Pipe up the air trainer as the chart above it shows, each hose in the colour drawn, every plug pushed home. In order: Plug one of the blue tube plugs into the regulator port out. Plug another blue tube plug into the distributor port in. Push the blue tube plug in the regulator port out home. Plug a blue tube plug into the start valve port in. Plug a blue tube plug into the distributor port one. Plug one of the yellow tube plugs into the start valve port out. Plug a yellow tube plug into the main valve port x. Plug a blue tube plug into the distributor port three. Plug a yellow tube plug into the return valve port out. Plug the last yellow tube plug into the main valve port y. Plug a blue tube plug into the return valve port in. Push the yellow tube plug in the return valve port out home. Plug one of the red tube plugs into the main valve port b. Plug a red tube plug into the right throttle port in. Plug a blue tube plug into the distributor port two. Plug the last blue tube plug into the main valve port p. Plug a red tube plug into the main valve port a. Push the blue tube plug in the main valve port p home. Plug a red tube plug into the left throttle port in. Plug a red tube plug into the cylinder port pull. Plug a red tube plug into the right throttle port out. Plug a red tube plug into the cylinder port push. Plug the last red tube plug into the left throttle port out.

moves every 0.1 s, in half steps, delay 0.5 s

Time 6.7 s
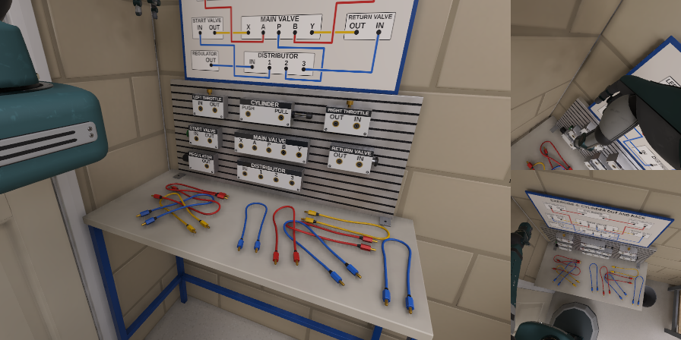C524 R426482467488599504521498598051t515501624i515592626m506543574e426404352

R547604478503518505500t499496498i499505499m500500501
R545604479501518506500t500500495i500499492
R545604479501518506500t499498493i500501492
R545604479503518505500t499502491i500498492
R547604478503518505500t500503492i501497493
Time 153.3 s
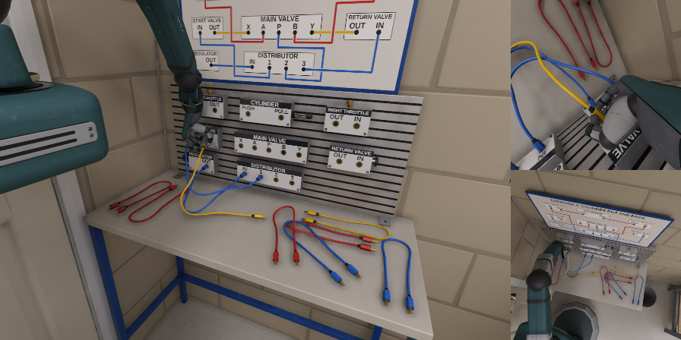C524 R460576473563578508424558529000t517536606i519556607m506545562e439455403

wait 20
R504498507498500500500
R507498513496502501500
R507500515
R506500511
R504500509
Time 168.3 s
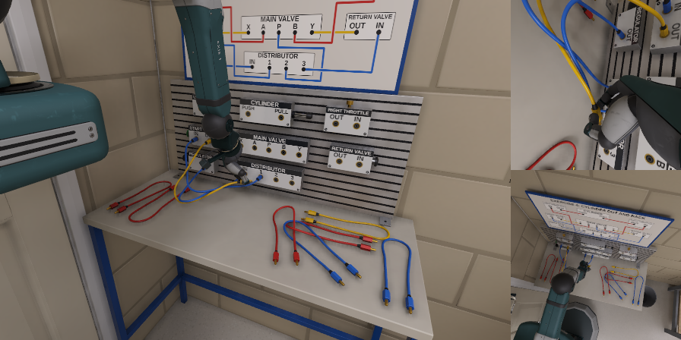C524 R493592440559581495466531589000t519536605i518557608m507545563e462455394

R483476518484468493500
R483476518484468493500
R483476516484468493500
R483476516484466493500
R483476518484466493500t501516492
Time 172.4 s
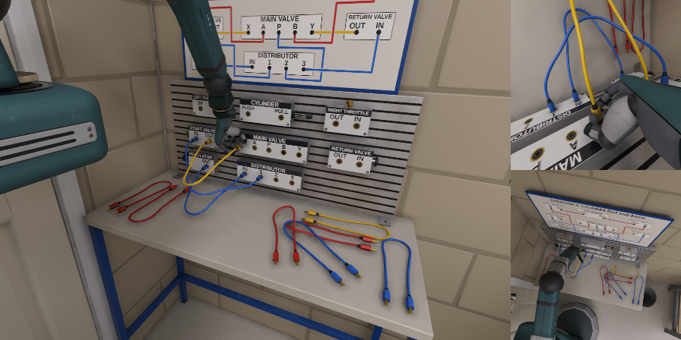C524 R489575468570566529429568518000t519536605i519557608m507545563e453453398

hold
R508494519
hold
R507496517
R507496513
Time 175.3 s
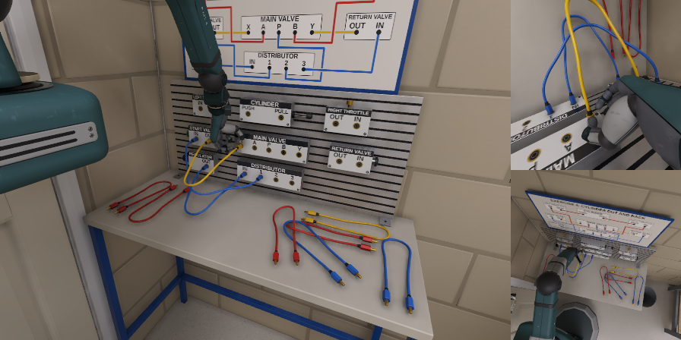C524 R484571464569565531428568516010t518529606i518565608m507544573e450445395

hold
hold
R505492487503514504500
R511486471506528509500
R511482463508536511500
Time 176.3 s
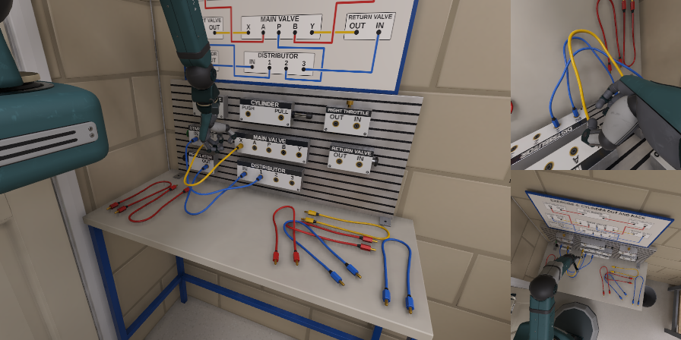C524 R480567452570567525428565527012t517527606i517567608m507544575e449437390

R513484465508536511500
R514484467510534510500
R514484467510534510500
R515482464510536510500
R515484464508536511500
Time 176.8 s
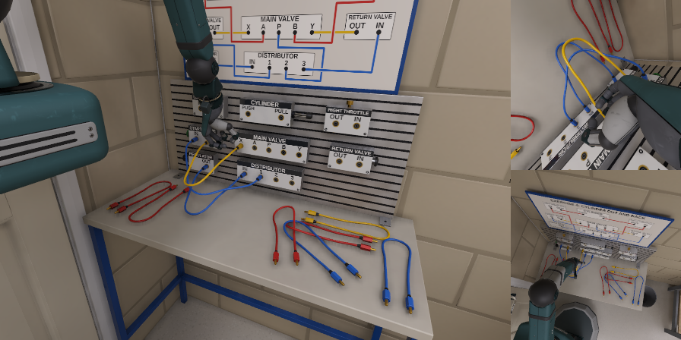C524 R483563442568573508436554554012t517527606i517567608m507544575e450430385

R513484465510534510500
R516484466510534510500
R516486468510534510500
R518488470511536512500
R519490472511536512500
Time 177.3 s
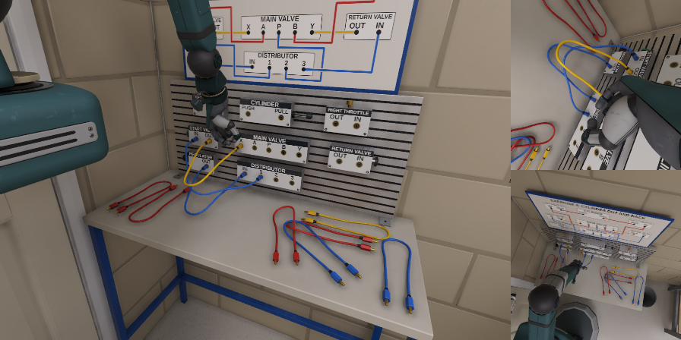C524 R486559433561579494453543577012t517527606i517567608m507544575e452425379

R521496473510534510500
R522500479510534510500
R526504485510534510500
R528510488512534510500
R533516493512534510500
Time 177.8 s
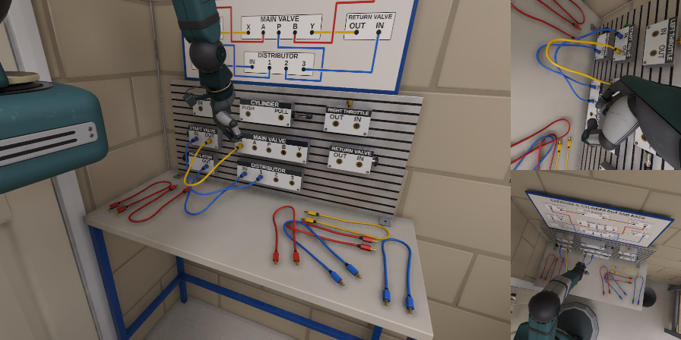C524 R489556424549586484476531592012t517527606i517567608m507544575e454421373

R537524501513534512500
R541536510513534512500
R547544519513534512500
R552550524513534512500
R552554526513534512500
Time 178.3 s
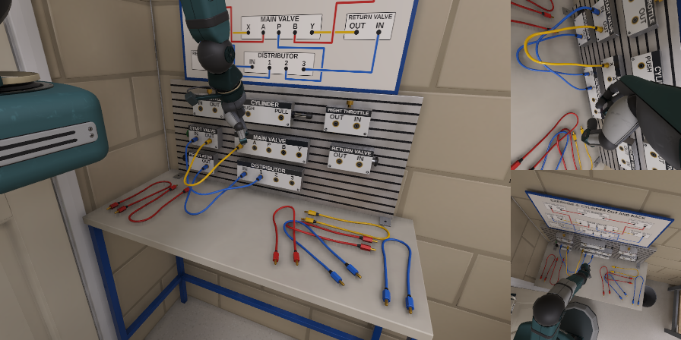C524 R495557420535592480504520598012t517527606i517567608m507544575e459422372

R552554526514532509500
R552554526514532509500
R552556526515534511500
R552556526516534511500
R553556528516532511500
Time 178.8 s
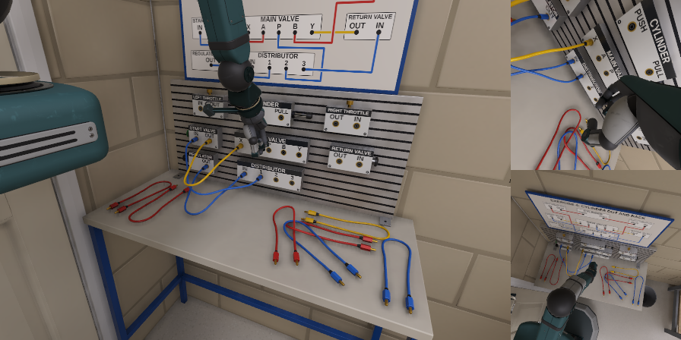C524 R505566423519596481530512595012t517527606i517567608m507544575e466431376

R553558528516532509500
R545564522514526509500
R534570516509520506500
R518574509507512503500
R507568503
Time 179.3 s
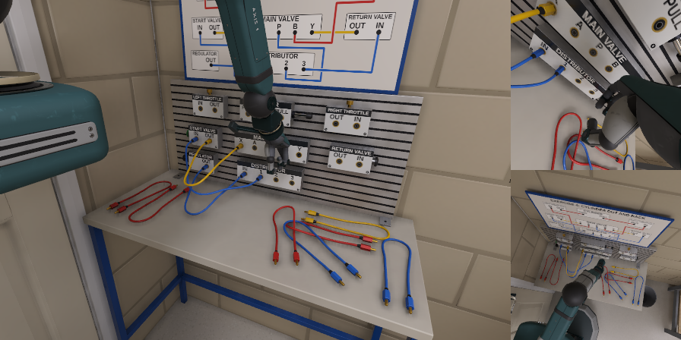C524 R519583431503600491559505581012t517527606i517567608m507544575e478451382

R500544500
hold
hold
hold
R500520500
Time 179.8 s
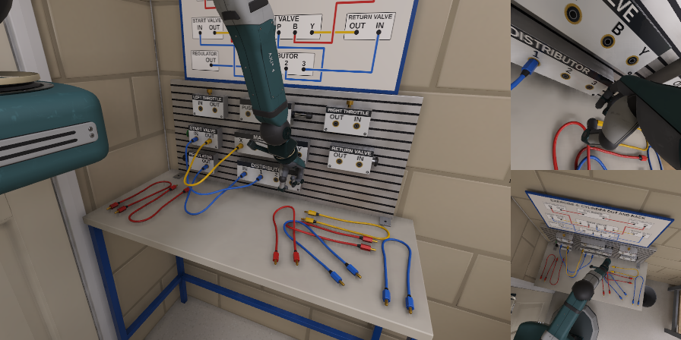C524 R527600436495600500572503569012t517527606i517567608m507544575e483470384

R500538500
R500544498
R500534500
R500524500
R500518498
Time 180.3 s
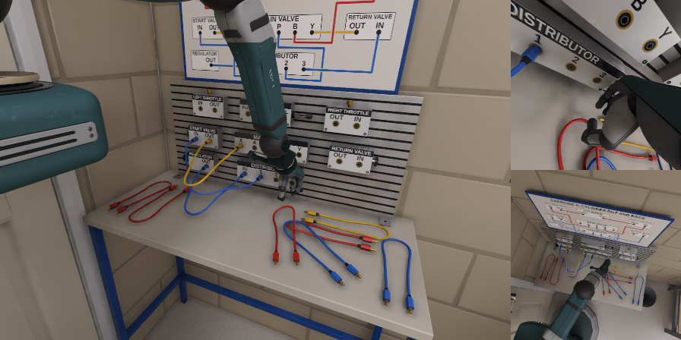C524 R527604436496600501572502569012t517527606i517567608m507544575e484474385

R500510500
hold
hold
Rt500505500i500495500
hold
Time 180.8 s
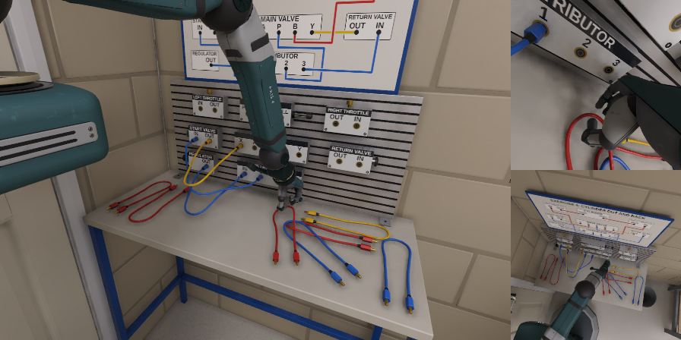C524 R527613436496600501572503569012t517527606i517567608m507544575e484482385

Ri501495500
Ri501495500
Ri500495500
Rt500501500i500495500
Rt500503500i500495500
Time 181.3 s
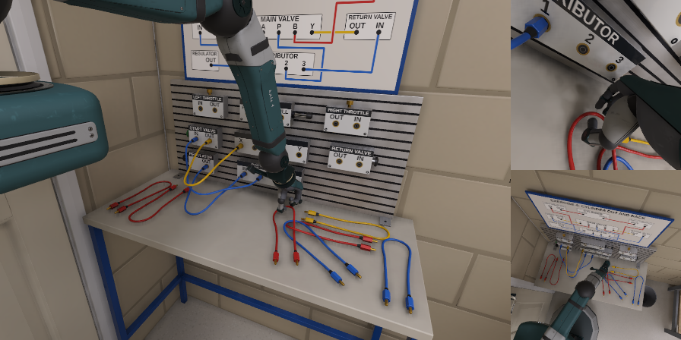C524 R527614436496600501572502569008t517531606i518563608m507544575e484482385

Ri501495500
Rt501504500i501495500
Ri501495499
Rt500504500i500495499
Rt500504499i500497499
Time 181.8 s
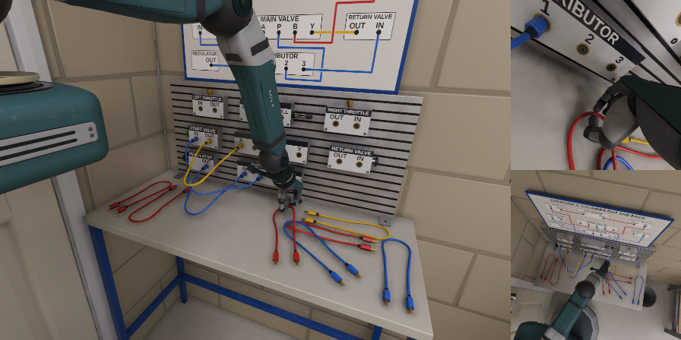C524 R527614436496600501572502569002t517533606i518557608m507544575e484482385

Rt500503497i501496497m500500499
Rt501508495i502491494m500500497
Rt501511493i502488492
Rm500500497
Rm500500497
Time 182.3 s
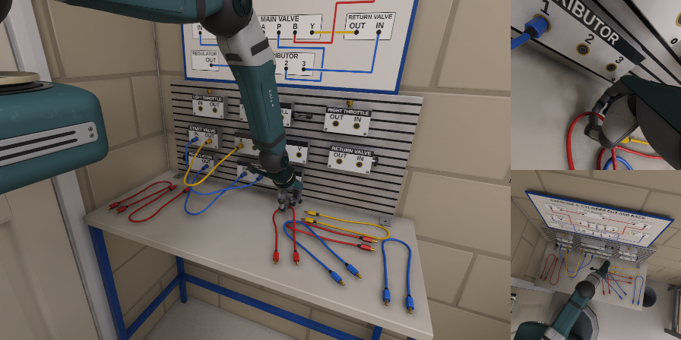C524 R527614436496600501572502569000t518535607i519553609m507544575e484482385

Rm500500497
Rm500500497
R500498500m500500497
R504484497m500500497
R507466496500502500500m500500497
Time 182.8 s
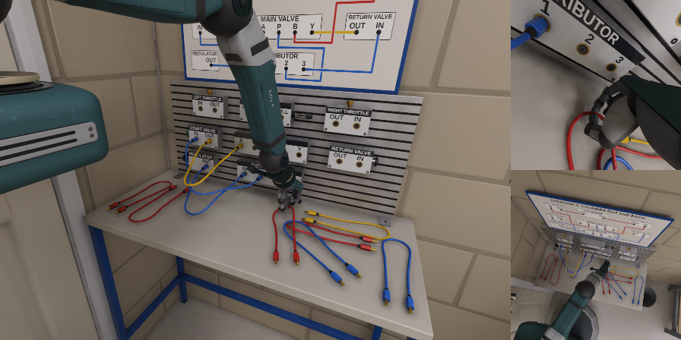C524 R527614436496600501572502569000t518536606i521552608m507544571e484482385

R523444491500504500500m500500497
R536426485500506500500
R539414482500508500500m500501498
R531410484
R506408489
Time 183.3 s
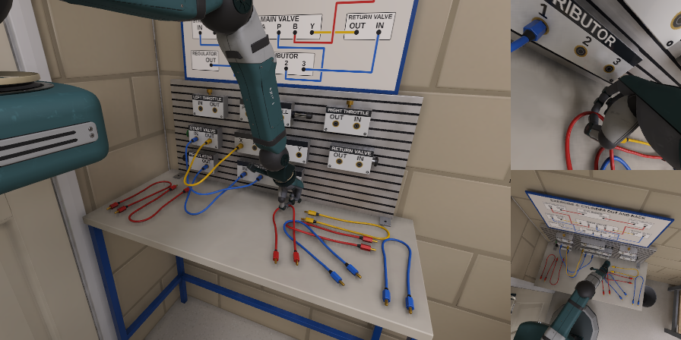C524 R528611436496600501573502569000t518536606i521552608m507544566e484479385

R479408496498498502500
R459410500498496502500
R452410504498494500500
R450412504500492500500
R450412504500492500500i501490494
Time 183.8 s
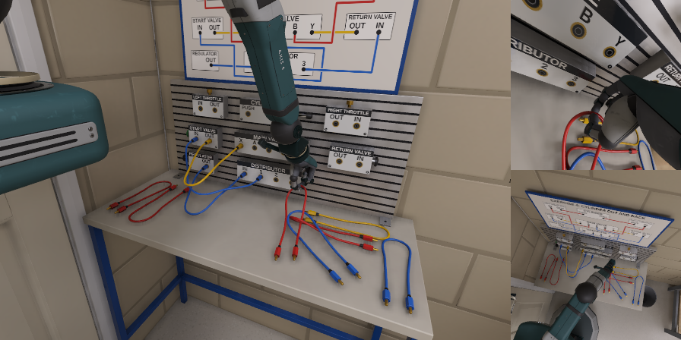C524 R535592432497600501576502565000t518536606i521552608m507545563e485465380

R450412504498492500500
R452418505498492502500
R468448504
R488480502
hold
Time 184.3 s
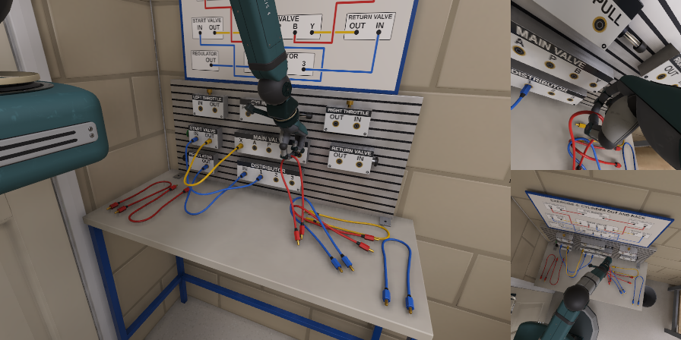C524 R523566433497600501572502569000t518536606i520552608m507545563e474438376

hold
R498500500
hold
hold
hold
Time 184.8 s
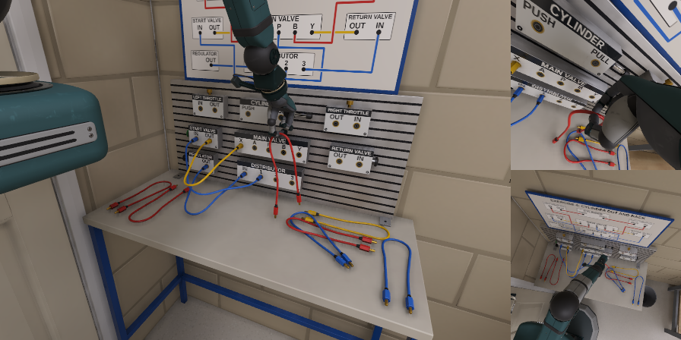C524 R517554433496600500570503572000t518536606i519552608m507545563e468429372

hold
hold
hold
hold
hold
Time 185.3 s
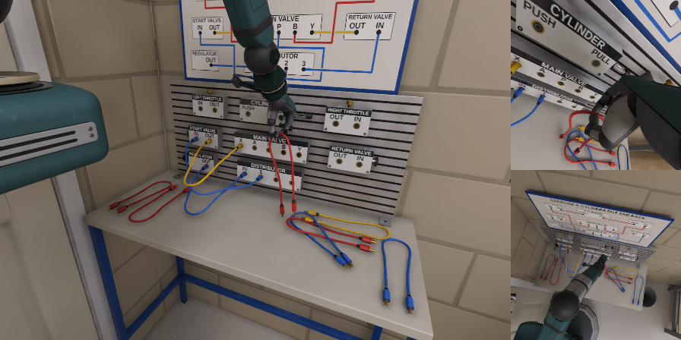C524 R517554433496600500570503572000t518536606i519552608m507545563e468429372

hold
hold
hold
hold
hold
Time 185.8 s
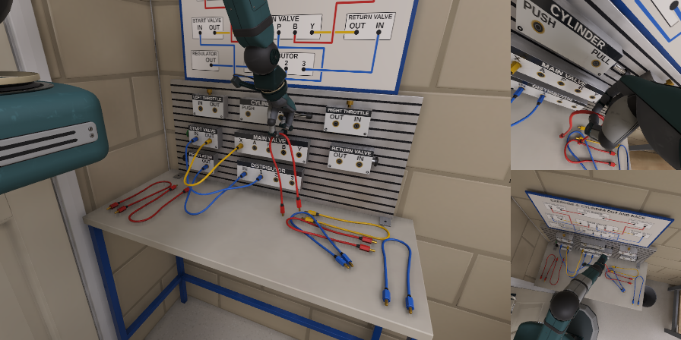C524 R516554433496600500570503572000t518536606i519552608m507545563e468429372

hold
hold
hold
hold
hold
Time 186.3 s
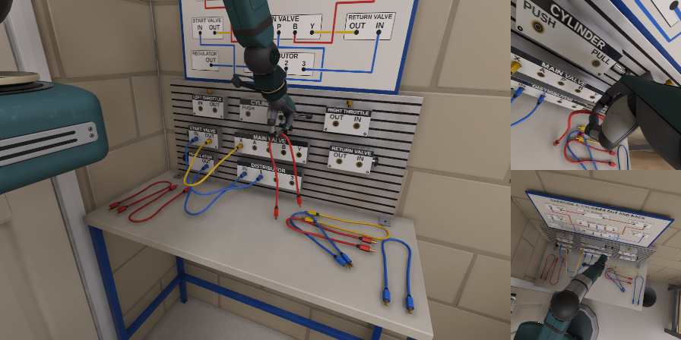C524 R516554433496600500570503572000t518536606i519552608m507545563e468429372

hold
hold
hold
hold
hold
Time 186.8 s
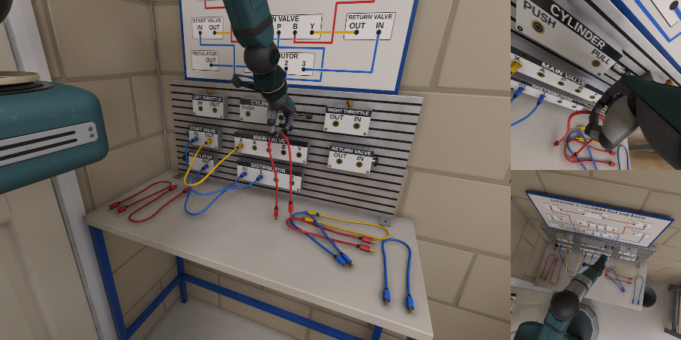C524 R517554433496600500570503572000t518536606i519552608m507545563e468429372

hold
hold
hold
hold
hold
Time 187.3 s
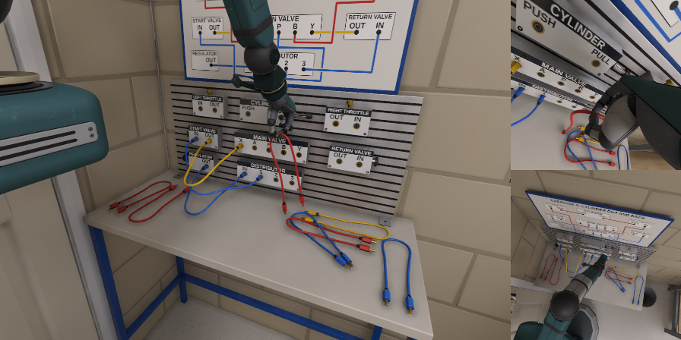C524 R517554433496600500570503572000t518536606i519552608m507545563e468429372

hold
hold
hold
hold
hold
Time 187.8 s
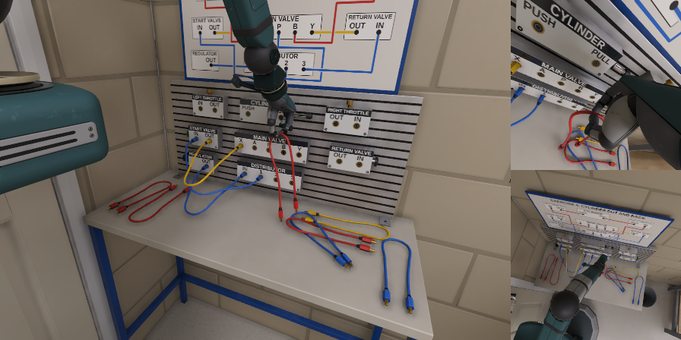C524 R517554433496600500570503572000t518536606i519552608m507545563e468429372

hold
hold
hold
hold
hold
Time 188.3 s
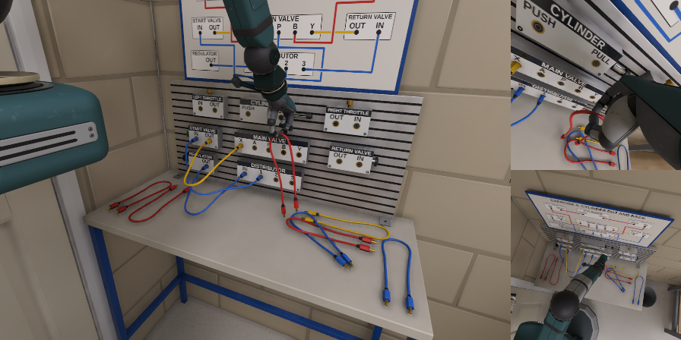C524 R517554433496600500570503572000t518536606i519552608m507545563e468429372

hold
hold
hold
hold
hold
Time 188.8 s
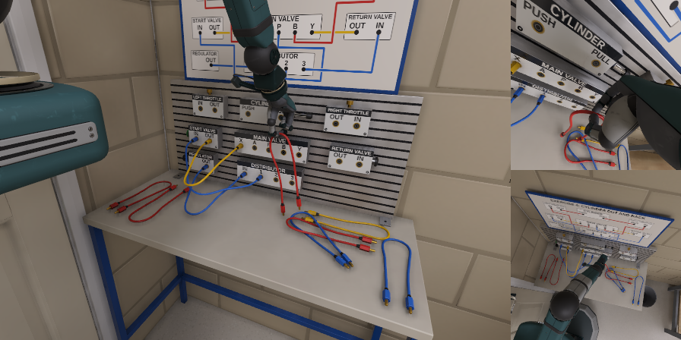C524 R517554433496600500570503572000t518536606i519552608m507545563e468429372

hold
hold
hold
hold
hold
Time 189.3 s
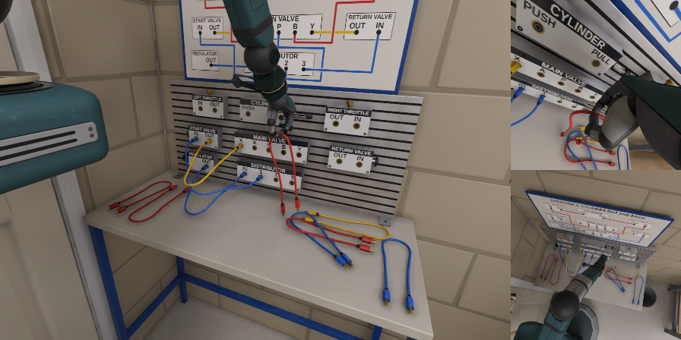C524 R517554433496600500570503572000t518536606i519552608m507545563e468429372

hold
hold
hold
hold
hold
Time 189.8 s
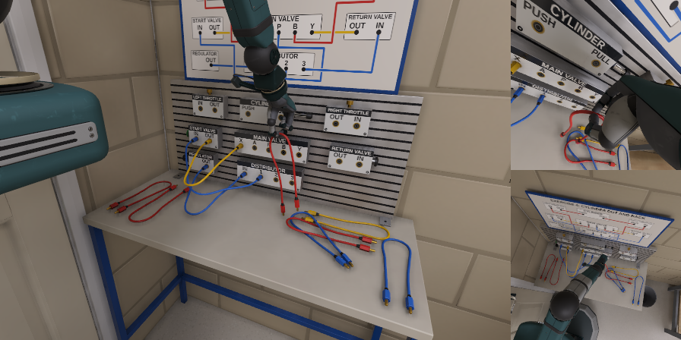C524 R517554433496600500570503572000t518536606i519552608m507545563e468429372

hold
hold
hold
hold
hold
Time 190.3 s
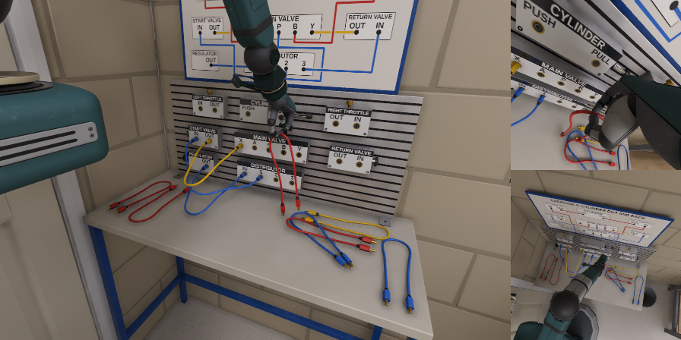C524 R517554433496600500570503572000t518536606i519552608m507545563e468429372

hold
hold
hold
hold
R482492461497492495500
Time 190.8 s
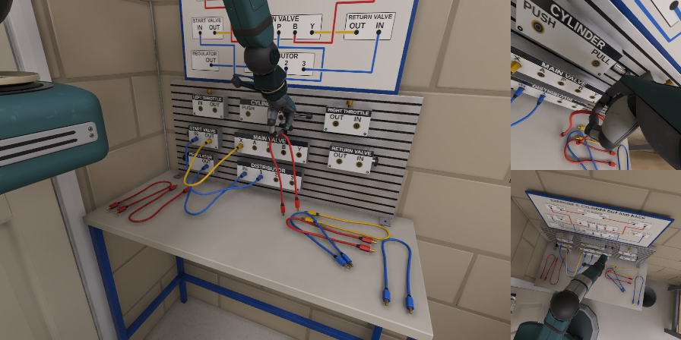C524 R517554433496600500570503572000t518536606i519552608m507545563e468429372

R464484422494486489500
R454480401493484485500
R452482402493486485500
R453486405491486487500
R447490409489484488500
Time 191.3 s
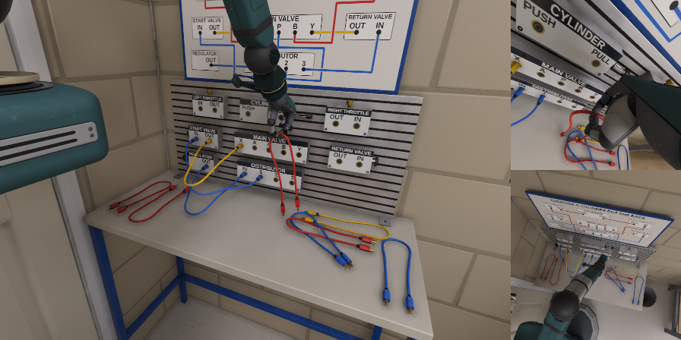C524 R515554431497600499568503573000t518536606i519552608m507545563e467427371

R436506423491480487500
R422524444491476487500
R418546476494474491500
R417560502495474495500
R416568519497472496500
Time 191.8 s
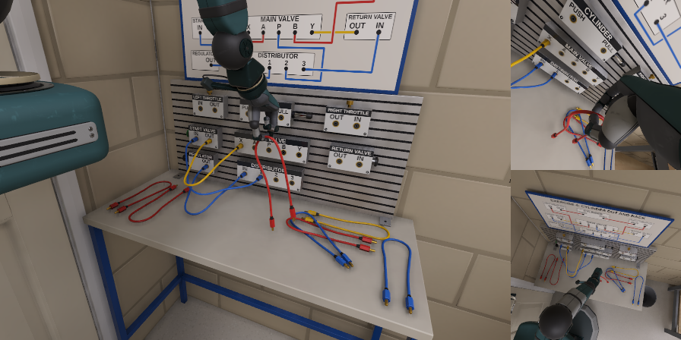C524 R503550406511599493558499582000t518536606i519552608m507545563e460416360

R415568525498472498500
R415568525500470498500
R415568525500470498500
R415568525500470498500
R414568527500470498500
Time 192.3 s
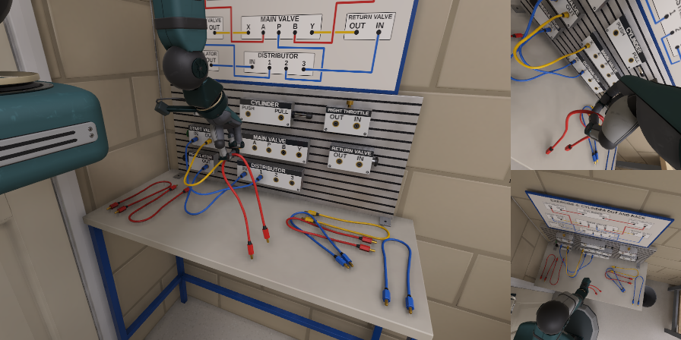C524 R483561400520598493537499593000t518536606i519552608m507545563e460422370

R416568527500470498500
R418568529502470498500
R426568529502472498500
R435566533500476500500
R446566535500482500500
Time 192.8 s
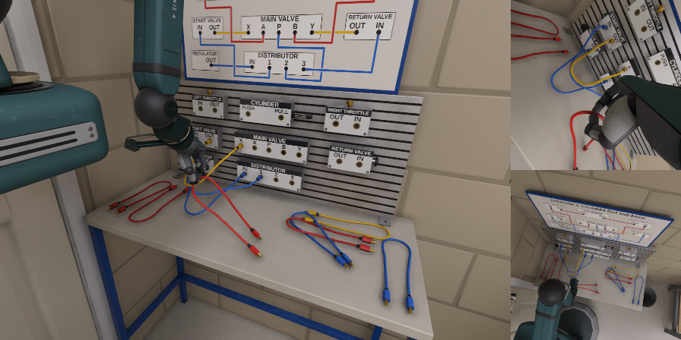C524 R462579406524597497511500599000t518536606i519552608m507545563e455440390

R453564538500484500500
R459564539500486500500
R461564540500488500500
R463566540500490502500
R465560538502490502500
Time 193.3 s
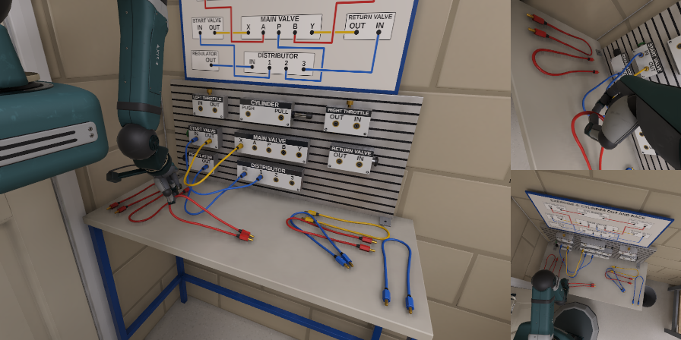C524 R446595414526597502489500599000t518536606i519552608m507545563e444455402

R476538521
R489512508
R496500501500498500500
hold
R500500500500500500500
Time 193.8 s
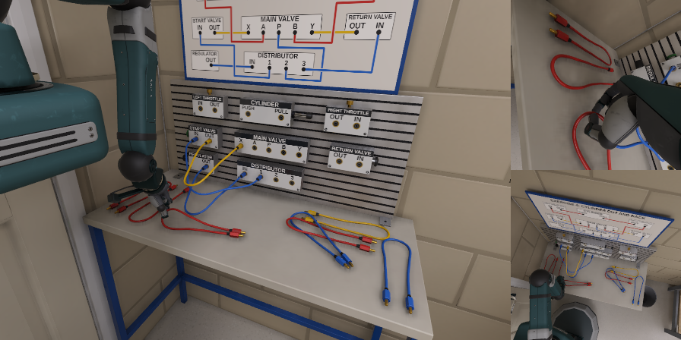C524 R436613424525597505478500598000t518536606i519552608m507545563e435472407

hold
hold
hold
R502500500
hold
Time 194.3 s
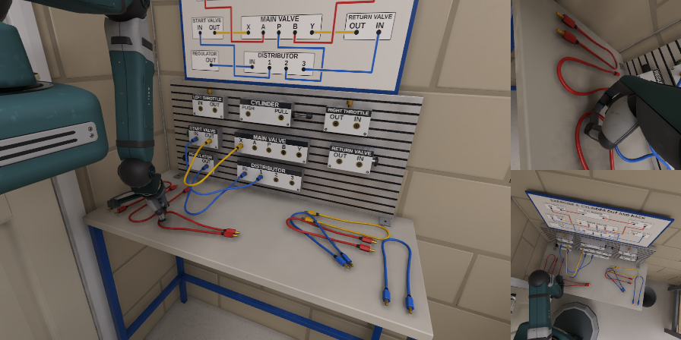C524 R434616426525597506476500597000t518536606i519552608m507545563e432477408

hold
hold
R506500499502512508500
R511500496501524516500
R513500495500530520500
R513500495502532520500
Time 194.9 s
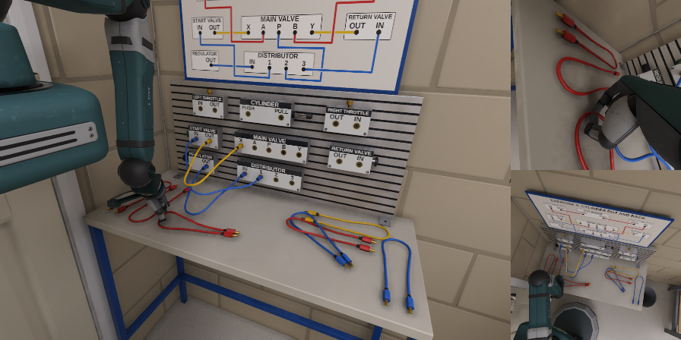C524 R434616426525597506476500597000t518536606i519552608m507545563e432476408

R513502495502532520500
R513502493502530520500
R513500493502530520500
R513500493502530520500
R513500495502530520500
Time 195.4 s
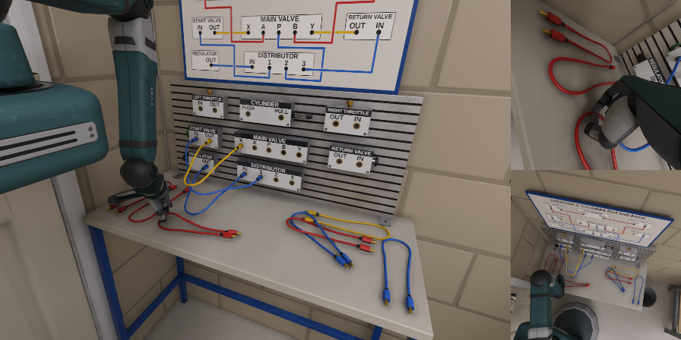C524 R435616425515599503493498600000t518536606i519552608m507545563e435477408

R513500495502530520500
R515502493502532520500
R513502493504528518500
R509500496502518512500
hold
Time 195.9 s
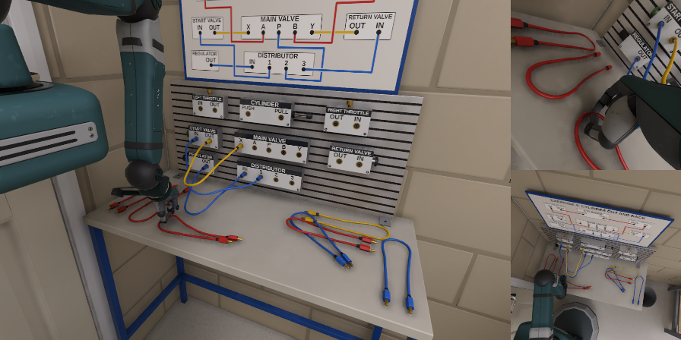C524 R438616424497600503521497598000t518536606i519552608m507545563e440477407

hold
hold
Rt501510495i502491494
R500496498t500504497i501499497m500499503
R501478494t499496501i499509500m500499507
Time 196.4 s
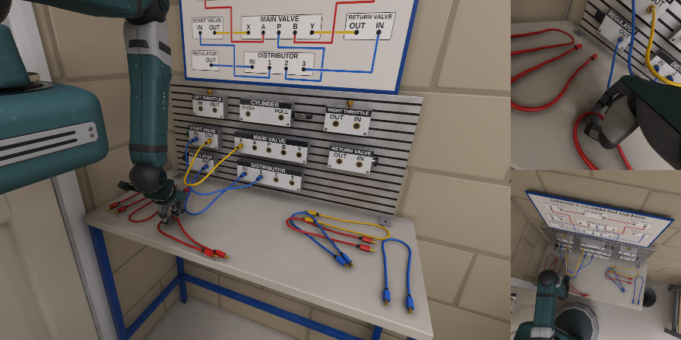C524 R440616423484598507542500591000t518536606i519552608m507545563e443478407

R502456489t499491501i498514500
R506438478500502500500t499489502i498514500m500500506
R506434468500504500500t500493501i499508500m499500506
R504456477t500498499
R500484492i500500501
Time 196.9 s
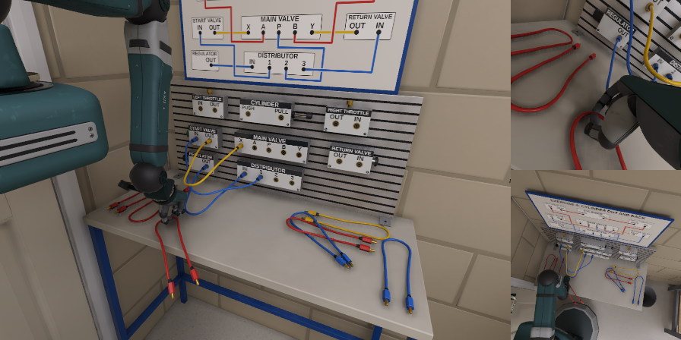C524 R440615422484598507542500591000t518536606i519553607m507544565e443476407

Rt500501499
R500500500t500501499i500499500
hold
hold
Rt500501500
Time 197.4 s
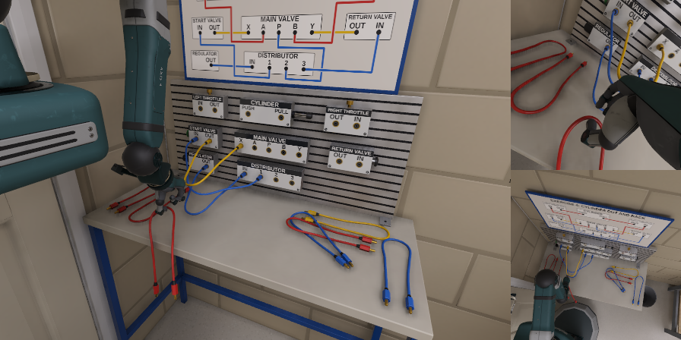C524 R441603417485599508544500590014t517526607i517567607m506543574e444465405

hold
hold
Rt500501500
hold
Rt500501500
